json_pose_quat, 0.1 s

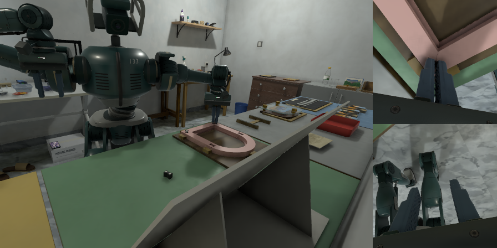R 260 -210 184, 0 0 -100, 0 -100 0, 41. L 252 395 48, 1 1 -100, -41 -91 -1, 4. Base. Camera 964 -37 337, -86 36 -36, 36 93 6
{"right": {"position": [0.260, -0.210, 0.184], "rotation": [0.001, -1.000, -0.002, 0.001], "gripper": 0.041}, "left": {"position": [0.252, 0.395, 0.048], "rotation": [0.005, -0.978, 0.211, -0.004], "gripper": 0.004}, "base": [0.000, 0.000, 0.000]}

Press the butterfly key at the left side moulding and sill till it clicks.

{"left": {"position": [0.252, 0.395, 0.041], "gripper": 0.007}}
